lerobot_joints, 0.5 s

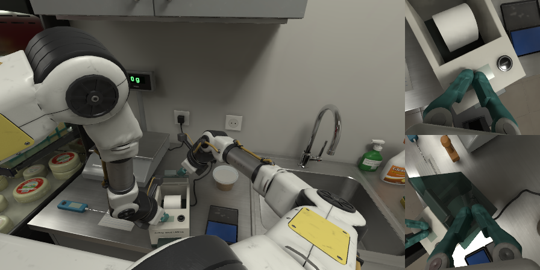R joints 45 114 88 88 85 -56 -36, 542 -27 1093, 18 56 -81, 96 -29 1, 0. L joints -47 63 -18 119 -13 -34 -150, 414 2 1019, 48 -24 -84, -44 -90 0, 0. Torso joints 941. Camera 41 -184 1543, 85 15 -50, 18 -98 1
{"right_j1.pos": 44.9, "right_j2.pos": 114.0, "right_j3.pos": 88.0, "right_j4.pos": 87.7, "right_j5.pos": 85.5, "right_j6.pos": -56.1, "right_j7.pos": -35.7, "right_grip.pos": 0, "left_j1.pos": -47.2, "left_j2.pos": 63.2, "left_j3.pos": -18.3, "left_j4.pos": 119.0, "left_j5.pos": -13.0, "left_j6.pos": -33.6, "left_j7.pos": -150.0, "left_grip.pos": 0, "t1.pos": 940.8}

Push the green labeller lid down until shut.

{"right_j1.pos": 52.7, "right_j2.pos": 118.2, "right_j3.pos": 79.6, "right_j4.pos": 94.9, "right_j5.pos": 78.6, "right_j6.pos": -52.9, "right_j7.pos": -33.6, "right_grip.pos": 0, "left_j1.pos": -47.0, "left_j2.pos": 63.7, "left_j3.pos": -18.1, "left_j4.pos": 118.5, "left_j5.pos": -13.2, "left_j6.pos": -33.3, "left_j7.pos": -149.9, "left_grip.pos": 0, "t1.pos": 940.1}
